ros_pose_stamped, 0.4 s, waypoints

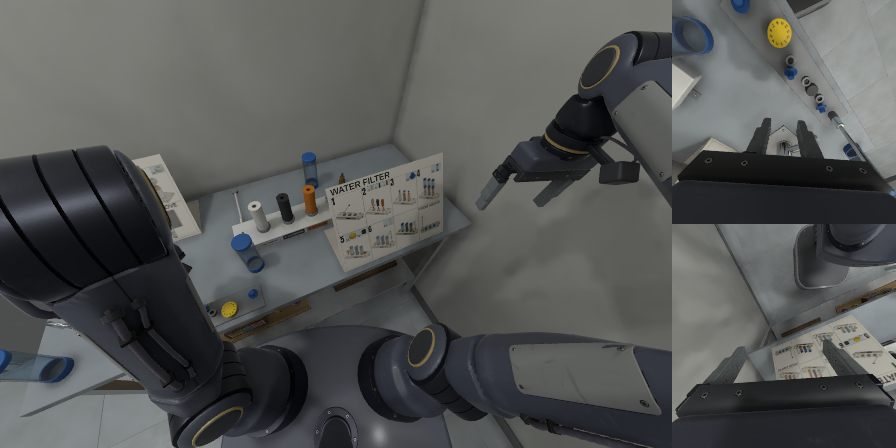R 316 -372 394, 0 0 -100, 0 100 0, 110. L 302 406 161, 2 20 -98, -90 44 7, 36. Base. Camera 45 -6 720, 59 -4 -80, -7 -100 0
right_pose: {position: {x: 0.3156, y: -0.3720, z: 0.3936}, orientation: {x: -0.001, y: -1.000, z: -0.001, w: 0.000}}
right_gripper: {position: 0.1100}
left_pose: {position: {x: 0.3020, y: 0.4055, z: 0.1608}, orientation: {x: -0.525, y: 0.845, z: 0.079, w: 0.060}}
left_gripper: {position: 0.0363}
base: {forward: 0.0000, left: 0.0000, turn_left: 0.000}

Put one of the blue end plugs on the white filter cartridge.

right_pose: {position: {x: 0.3152, y: -0.3715, z: 0.3939}, orientation: {x: -0.001, y: -1.000, z: 0.000, w: 0.000}}
left_pose: {position: {x: 0.2292, y: 0.4884, z: 0.1131}, orientation: {x: -0.652, y: 0.748, z: 0.088, w: 0.089}}
